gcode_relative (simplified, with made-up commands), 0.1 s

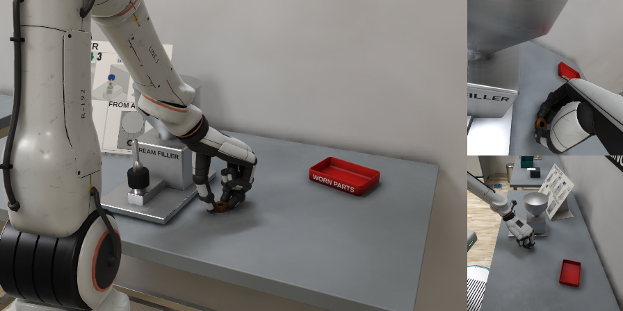R 530 155 21, -1 0 -100, 97 -25 -1, 21, tips 21 45 176, 34 87 178, 9 86 177, -14 57 86, -30 57 77. Base. Camera -225 -498 566, 71 58 -40, 64 -77 1

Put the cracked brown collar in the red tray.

G91 G1 X-0.2 Y-0.2 Z0.8 A0.0 B0.0 C0.0 S5.8
